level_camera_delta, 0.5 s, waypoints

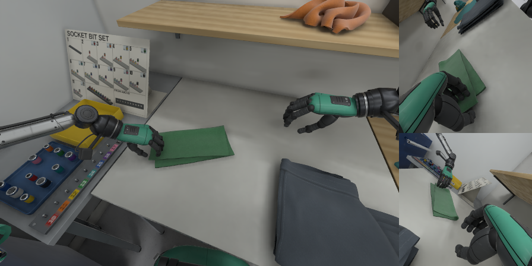R 279 357 328, -37 92 16, -86 -40 30, 34, tips 14 22 124, 21 71 126, 4 71 125, -12 72 122, -27 74 109. L -177 469 311, 13 99 5, -99 14 -8, 29, tips 15 -24 124, 21 -69 125, 4 -68 125, -13 -69 121, -28 -71 109. Base. Head 8 42. Camera 1287, -1 76 65, 100 2 0

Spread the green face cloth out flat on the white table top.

R500500500500500500499t500500500i500500500m500500500r500499500l500500500 L505503500500500500471t504462485i499521493m501512496r500507500l500507500 E499500
